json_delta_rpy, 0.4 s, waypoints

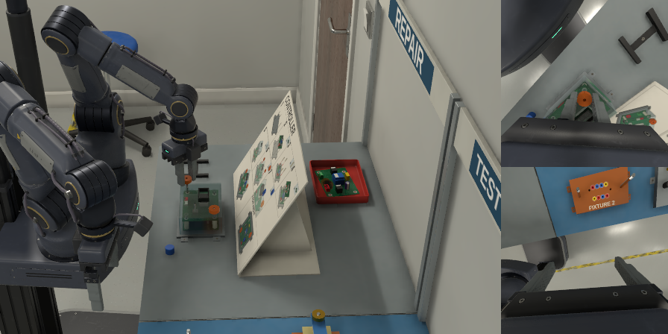R 251 -497 1066, 0 0 -100, 0 -100 0, 110. L 319 37 939, 0 0 -100, 68 74 0, 26. Base. Camera 596 -1494 2002, -6 83 -55, 100 7 0

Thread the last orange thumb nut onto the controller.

{"right": {"position": {"x": 0.1, "y": -0.1, "z": 0.0}}, "left": {"position": {"x": 0.6, "y": 0.1, "z": -7.6}, "grip": 0.14}, "base": {"forward": 0.2, "left": -0.2, "turn_left": 0.0}}
